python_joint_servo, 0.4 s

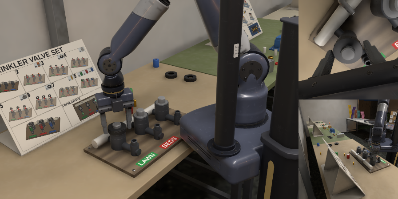R joints -67 37 102 0 41 -108, 217 363 86, 1 0 -100, -9 -100 0, 67. Torso joints 541. Base. Camera -694 640 646, 82 -36 -44, -42 -91 -5
arm.servo_j([-1.164, 0.653, 1.778, -0.008, 0.707, -1.879])
arm.gripper.move(0.067)
torso.move(0.541)
base.move(0.000, 0.000, 0.000)

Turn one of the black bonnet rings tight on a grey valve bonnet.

arm.servo_j([-1.164, 0.655, 1.774, -0.009, 0.709, -1.879])
arm.gripper.move(0.050)
